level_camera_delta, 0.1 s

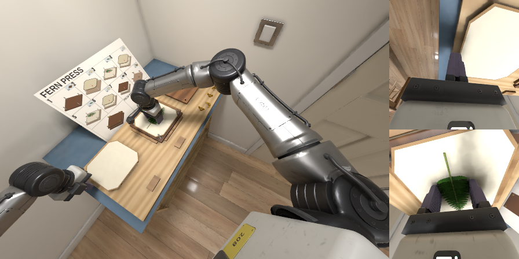R -204 549 367, 0 100 0, -88 0 48, 60. L -411 536 49, 0 100 0, 48 0 88, 0. Base. Camera 605, 0 88 48, 100 0 0

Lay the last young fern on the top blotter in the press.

R500500500500500500511 L500500500 B500500500
